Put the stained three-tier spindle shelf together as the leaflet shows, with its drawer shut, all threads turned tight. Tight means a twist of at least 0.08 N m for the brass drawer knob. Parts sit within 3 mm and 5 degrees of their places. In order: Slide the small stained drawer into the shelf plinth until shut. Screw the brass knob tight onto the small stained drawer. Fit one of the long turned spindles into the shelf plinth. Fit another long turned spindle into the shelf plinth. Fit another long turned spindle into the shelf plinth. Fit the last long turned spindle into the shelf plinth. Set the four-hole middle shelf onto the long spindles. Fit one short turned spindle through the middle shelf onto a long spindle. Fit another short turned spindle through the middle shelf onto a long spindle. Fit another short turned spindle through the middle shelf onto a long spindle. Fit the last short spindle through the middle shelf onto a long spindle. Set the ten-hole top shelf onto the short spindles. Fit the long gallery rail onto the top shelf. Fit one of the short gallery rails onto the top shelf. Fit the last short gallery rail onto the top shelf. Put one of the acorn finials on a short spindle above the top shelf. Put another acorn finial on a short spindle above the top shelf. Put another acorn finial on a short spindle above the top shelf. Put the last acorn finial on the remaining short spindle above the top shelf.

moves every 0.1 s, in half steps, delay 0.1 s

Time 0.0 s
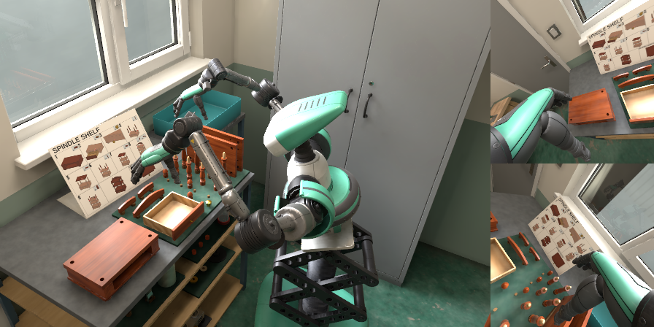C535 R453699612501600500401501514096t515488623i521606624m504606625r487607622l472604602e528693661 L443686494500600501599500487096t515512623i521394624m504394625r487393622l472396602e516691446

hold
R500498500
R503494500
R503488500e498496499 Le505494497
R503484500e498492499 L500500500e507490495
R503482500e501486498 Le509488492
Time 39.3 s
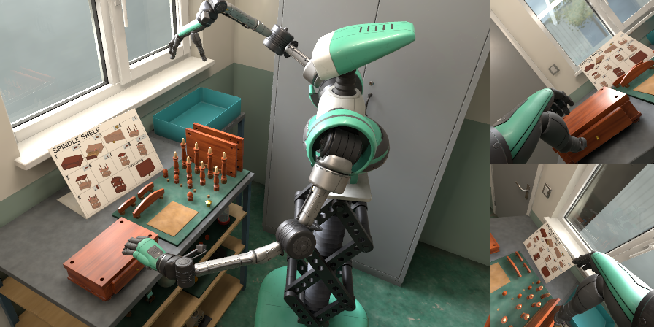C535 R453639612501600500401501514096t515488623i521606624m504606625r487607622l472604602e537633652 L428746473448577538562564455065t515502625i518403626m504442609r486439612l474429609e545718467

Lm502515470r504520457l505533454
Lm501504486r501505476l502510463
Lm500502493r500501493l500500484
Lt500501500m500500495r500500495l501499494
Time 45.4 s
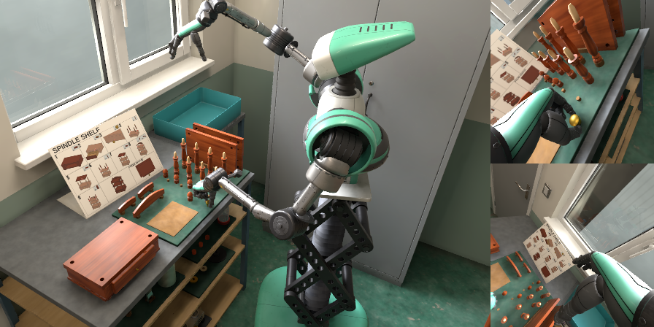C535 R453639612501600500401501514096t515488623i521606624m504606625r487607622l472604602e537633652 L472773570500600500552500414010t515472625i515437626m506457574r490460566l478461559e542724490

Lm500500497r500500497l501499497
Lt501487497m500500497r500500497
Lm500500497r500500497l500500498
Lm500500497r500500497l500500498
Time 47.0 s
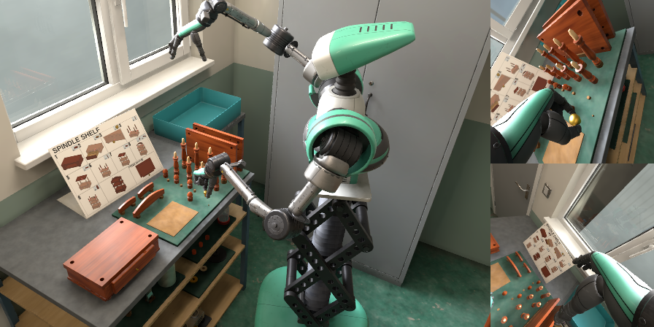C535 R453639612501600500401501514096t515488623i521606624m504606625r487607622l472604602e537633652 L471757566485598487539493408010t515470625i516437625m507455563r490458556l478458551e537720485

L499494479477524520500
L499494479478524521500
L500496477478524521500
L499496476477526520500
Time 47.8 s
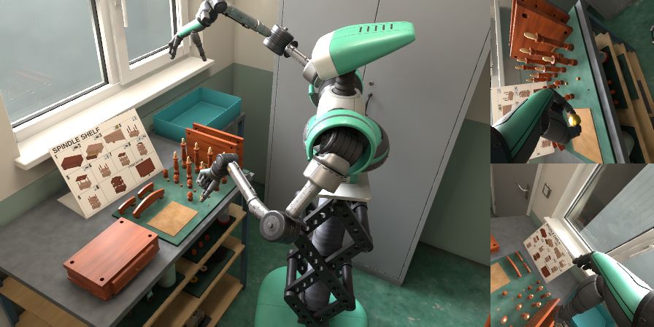C535 R453639612501600500401501514096t515488623i521606624m504606625r487607622l472604602e537633652 L468754554447579468509468406010t515470625i516437625m507455563r490458556l478458551e534715474

L495502452478524521500
L493504445478524521500
L491502441478524521500
L490504436478524521500
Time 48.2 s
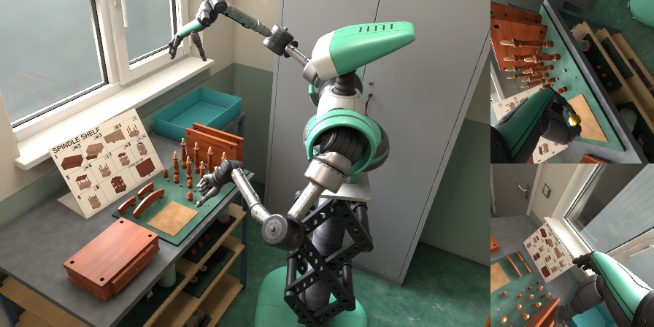C535 R454639612501600500401501514096t515488623i521606624m504606625r487607622l472604602e537633652 L466754545433566467500456410010t515470625i516437625m507455563r490458556l478458551e535712466

L490506433480524522500
L490506430480524522500
L490506430478524521500
L488506432478526521500
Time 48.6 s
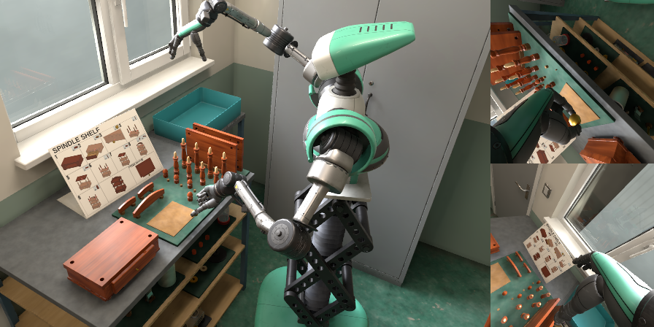C535 R453639612501600500401501514096t515488623i521606624m504606625r487607622l472604602e537633652 L463754532418550472493443418010t515470625i516437625m507455563r490458556l478458551e539706454

L488506432480526522500
L487506430480524522500
L487506430478524521500
L485506432478524521500
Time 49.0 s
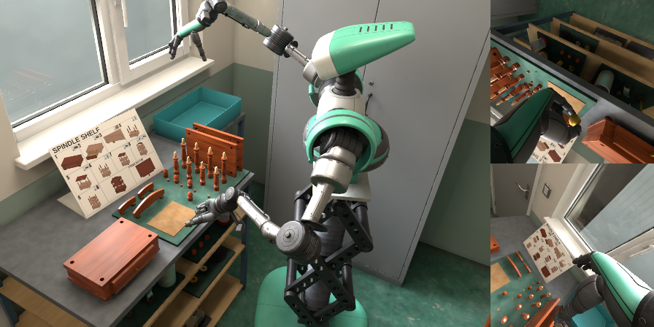C535 R453639612501600500401501514096t515488623i521606624m504606625r487607622l472604602e537633652 L460755518407532482490430429010t515470625i516437625m507455563r490458556l478458551e544698444

L484506433479526519500
L483506435478526518500
L480506435476526517500
L478506438476526514500
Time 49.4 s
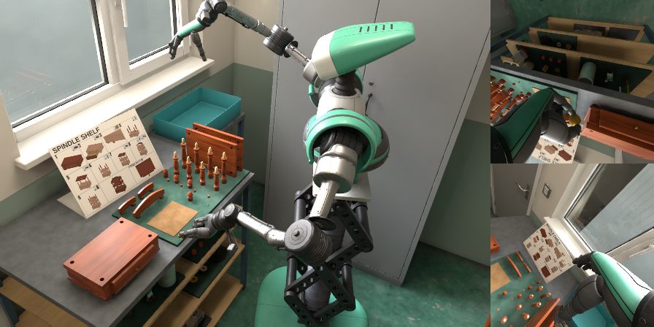C535 R454639612501600500401501514096t515488623i521606624m504606625r487607622l472604602e537633652 L455756503401515497489417445010t515470625i516437625m507455563r490458556l478458551e548689435

L476506440476528511500
L475506442476528511500
L474506443474528510500
L473504445474528510500t502487496r500499500
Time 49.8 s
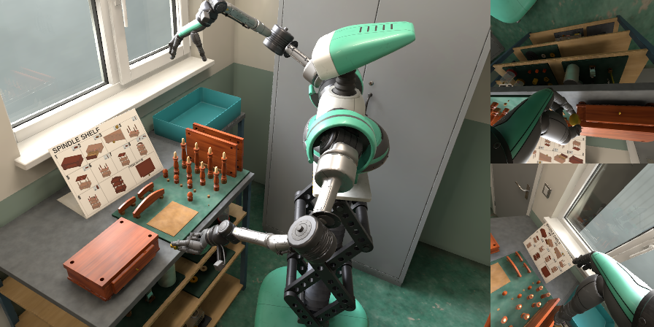C535 R454639612501600500401501514096t515488623i521606624m504606625r487607622l472604602e537633652 L450757491401507515488408463010t515470625i516437625m507455563r490458556l478458551e548683433

L471504443475528508500
L473506445475526508500
L471506446475526508500
L470510451475526508500
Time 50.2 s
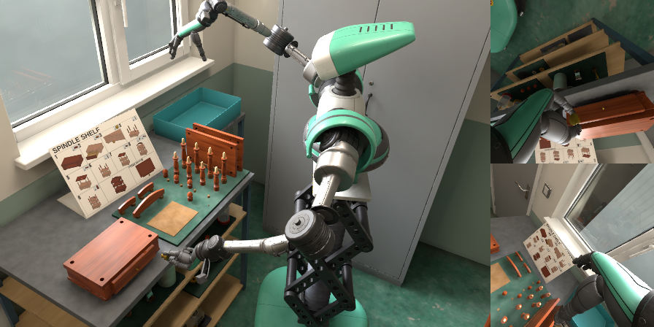C535 R454639612501600500401501514096t515488623i521606624m504606625r487607622l472604602e537633652 L445758482405505531488403480010t516470624i516436626m507455563r490457556l478458550e546679432

L467510458477522507500
L467518471481518505500
L464522484486514504500
L463530496490510502500
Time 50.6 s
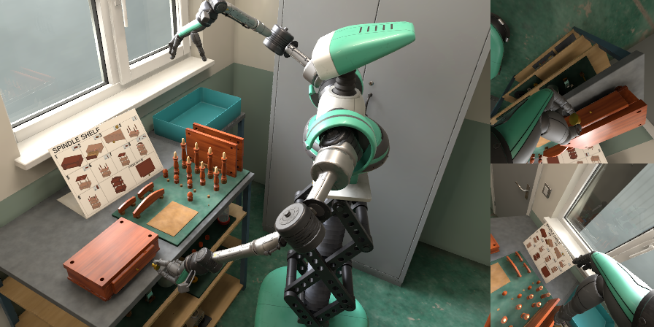C535 R454639612501600500401501514096t515488623i521606624m504606625r487607622l472604602e537633652 L438760474411506545492400498009t516470624i516436626m507455563r490457556l478458550e539676435

L462532506494506501500
L471528510
L481520511
hold
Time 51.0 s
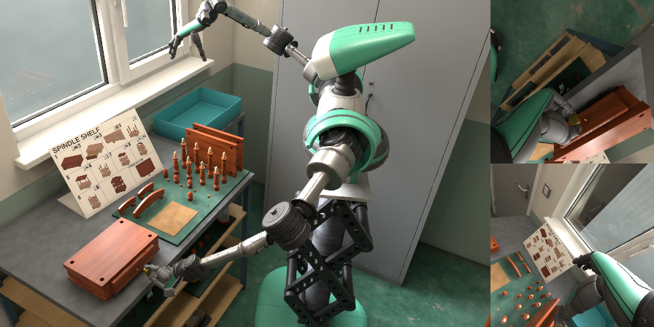C535 R453639612501600500401501514096t515488623i521606624m504606625r487607622l472604602e537633652 L431766475414507550493400503009t516470624i516436626m507455563r490457556l478458550e532681441

L497502503
L501500498
hold
hold
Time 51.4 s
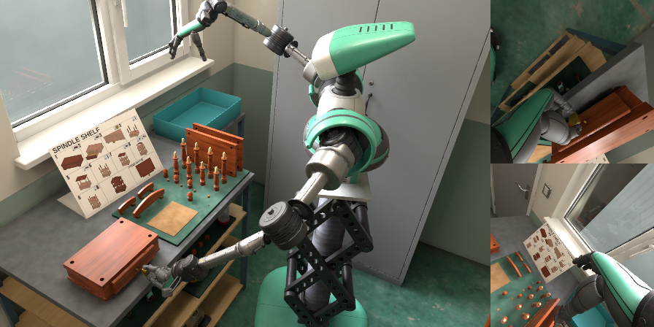C535 R454639612501600500401501514096t515488623i521606624m504606625r487607622l472604602e537633652 L430768475413507550493400503009t516470624i516436626m507455563r490457556l478458550e531682442

hold
L500500500499500502500
hold
hold
L500496500
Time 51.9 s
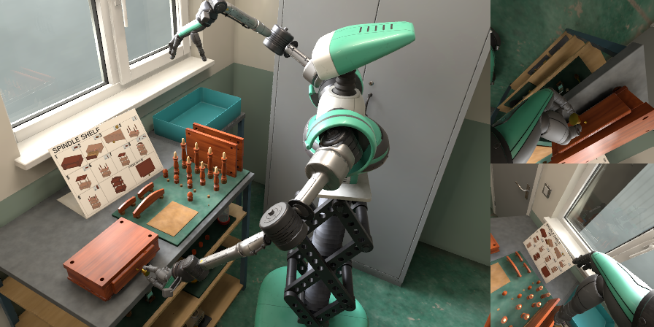C535 R454639612501600500401501514096t515488623i521606624m504606625r487607622l472604602e537633652 L430768475413507550494400504009t516470624i516436626m507455563r490457556l478458550e531682442

hold
hold
L497500500
L493498499
L490498500t501488497
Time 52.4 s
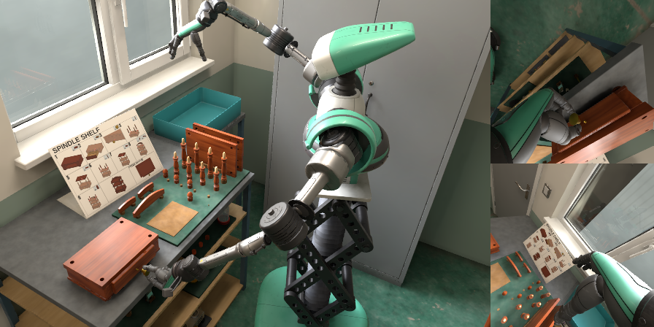C535 R454639612501600500401501514096t515488623i521606624m504606625r487607622l472604602e537633652 L430768475413507549494400503009t516470624i516436626m507455563r490457556l478458550e531682442

L489498501
L489500501
L490498500
L492498501
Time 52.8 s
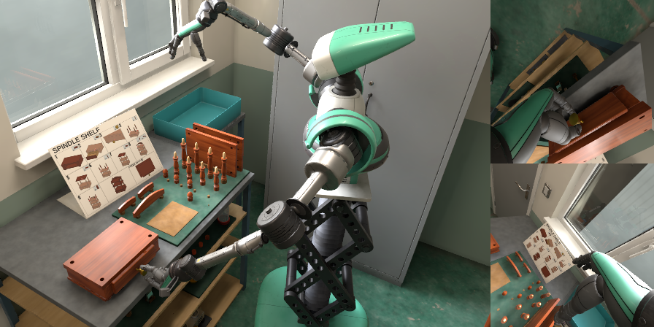C535 R453639612501600500401501514096t515488623i521606624m504606625r487607622l472604602e537633652 L427768475413507550494400504010t516470624i516436625m507455563r490457556l478458550e529682444

L493500502
L495500503
L496500505
L496500505
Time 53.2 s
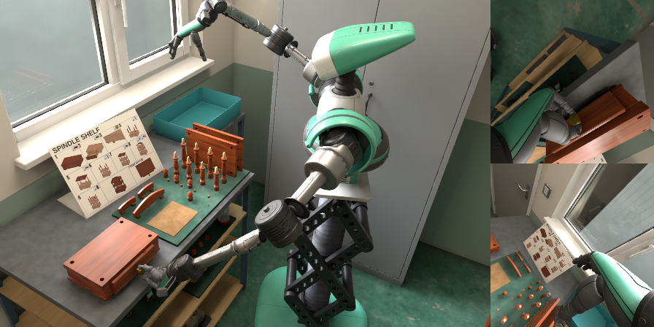C535 R453639612501600500401501514096t515488623i521606624m504606625r487607622l472604602e537633652 L426767476413507550494400503010t516470624i516436625m507455563r490457556l478458550e528683445

L496500502
L496498502
L495498503
L495498503
